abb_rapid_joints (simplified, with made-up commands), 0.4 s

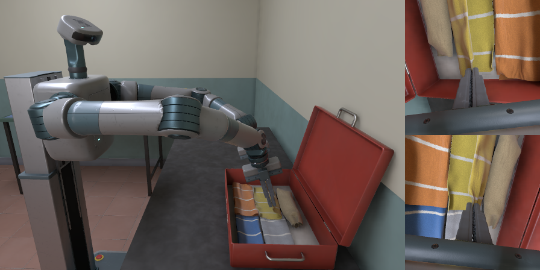R joints 98 19 -120 77 -92 54 -30, 781 -124 66, 31 2 -95, 95 1 31, 3. L joints 84 19 -96 75 -110 71 -29, 778 84 59, 31 -1 -95, -95 -1 -31, 2. Torso joints 676. Base. Camera 584 -1028 625, -6 95 -31, 100 6 -1
T_ROB_R: MoveAbsJ [97.8,19.3,-120.4,76.8,-92.1,53.9,-29.9], v10, fine, tool0;
T_ROB_R: g_MoveTo 2.6;
T_ROB_L: MoveAbsJ [83.9,18.9,-95.9,75.3,-109.6,70.8,-28.5], v10, fine, tool0;
T_ROB_L: g_MoveTo 2.5;
Set_torso [675.5];
Set_base [0.0,0.0,0.0];

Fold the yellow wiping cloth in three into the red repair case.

T_ROB_R: MoveAbsJ [97.4,20.5,-121.7,81.9,-95.2,53.1,-25.1], v80, fine, tool0;
T_ROB_R: g_MoveTo 0.0;
T_ROB_L: MoveAbsJ [82.5,20.6,-96.7,80.1,-111.3,70.7,-24.8], v80, fine, tool0;
T_ROB_L: g_MoveTo 0.7;
Set_base [0.0,-0.1,0.0];
